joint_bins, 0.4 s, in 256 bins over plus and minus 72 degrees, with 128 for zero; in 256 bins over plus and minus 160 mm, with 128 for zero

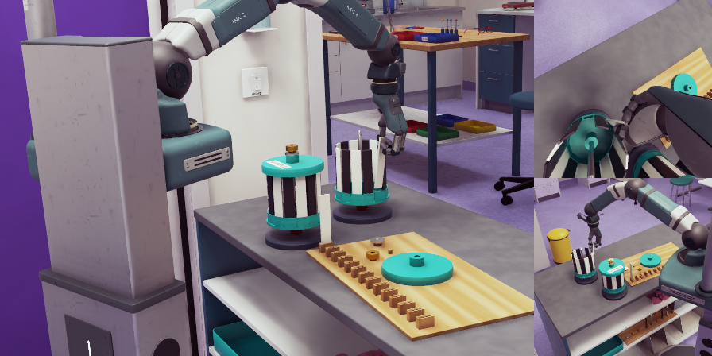R joints 6 58 67 55 97, 696 -38 190, 13 59 -80, -18 -78 -60, 0, tips 17 48 121, 22 57 99, 5 60 104. Torso joints 767. Base. Camera -900 -1119 628, 71 65 -25, 66 -75 -6

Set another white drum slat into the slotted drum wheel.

127 129 127 128 130 1 128 128 128 128 128 128 128 128 128 128 128 128 128
